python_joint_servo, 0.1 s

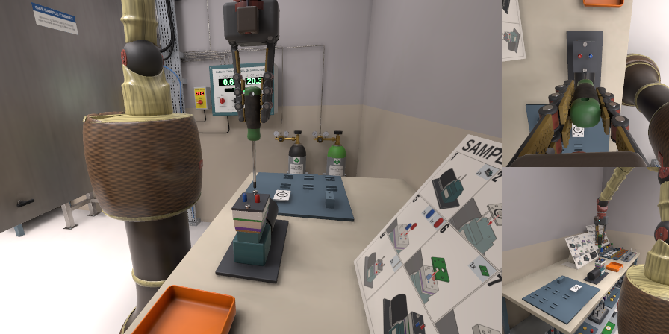R joints 48 11 32 87 0 51 51, 416 -420 306, -1 1 -100, -99 16 1, 30. Torso joints 412. Camera 426 -908 336, -4 96 -28, 100 3 -3
arm.servo_j([0.830, 0.187, 0.564, 1.512, 0.003, 0.892, 0.898])
arm.gripper.move(0.030)
torso.move(0.412)

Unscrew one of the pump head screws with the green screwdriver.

arm.servo_j([0.830, 0.184, 0.564, 1.516, 0.003, 0.885, 1.412])
arm.gripper.move(0.000)
